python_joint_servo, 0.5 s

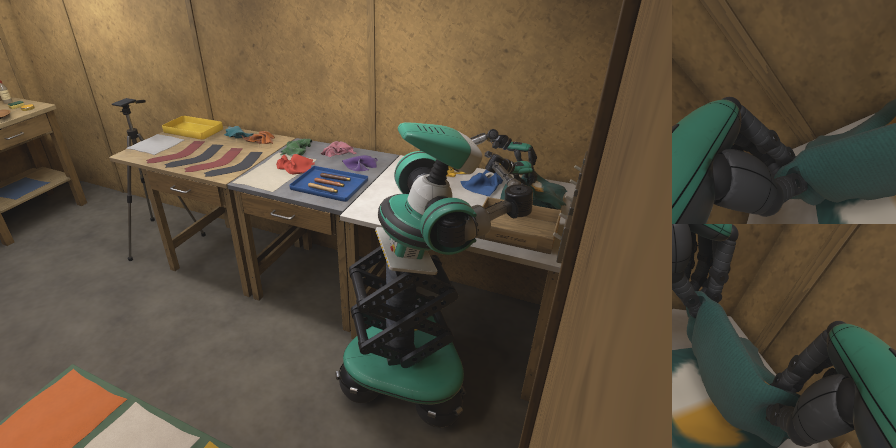R joints 111 -14 -92 74 31 -79 92, 586 249 140, 46 12 -88, 88 6 47, 4, tips 13 32 124, 21 49 125, 7 51 127, -12 48 122, -28 59 108. L joints 60 66 -26 83 104 -51 -29, 659 372 142, 37 -33 -87, -79 39 -48, 2, tips 20 -34 125, 22 -52 126, 3 -50 125, -12 -47 122, -28 -49 109. Torso joints 141. Base. Camera -429 -1569 1164, 8 84 -53, 99 -13 -5
right.servo_j([1.930, -0.242, -1.609, 1.284, 0.539, -1.377, 1.602])
right.gripper.move(0.004)
right.move_thumb(0.013, 0.032, 0.124)
right.move_index(0.021, 0.049, 0.125)
right.move_middle(0.007, 0.051, 0.127)
right.move_ring(-0.012, 0.048, 0.122)
right.move_little(-0.028, 0.059, 0.108)
left.servo_j([1.042, 1.149, -0.450, 1.445, 1.823, -0.883, -0.513])
left.gripper.move(0.002)
left.move_thumb(0.020, -0.034, 0.125)
left.move_index(0.022, -0.052, 0.126)
left.move_middle(0.003, -0.050, 0.125)
left.move_ring(-0.012, -0.047, 0.122)
left.move_little(-0.028, -0.049, 0.109)
torso.move(0.141)
base.move(0.000, 0.000, 0.000)

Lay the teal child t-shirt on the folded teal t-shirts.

right.servo_j([1.841, -0.307, -1.613, 1.284, 0.490, -1.437, 1.632])
right.gripper.move(0.000)
right.move_thumb(0.019, 0.065, 0.110)
right.move_index(0.019, 0.030, 0.116)
right.move_middle(0.005, 0.040, 0.120)
right.move_ring(-0.012, 0.047, 0.122)
left.servo_j([0.837, 1.285, -0.400, 1.521, 1.971, -0.802, -0.594])
left.gripper.move(0.000)
left.move_thumb(0.019, -0.068, 0.109)
left.move_index(0.019, -0.030, 0.116)
left.move_middle(0.005, -0.044, 0.122)
left.move_ring(-0.012, -0.047, 0.121)
left.move_little(-0.028, -0.050, 0.109)
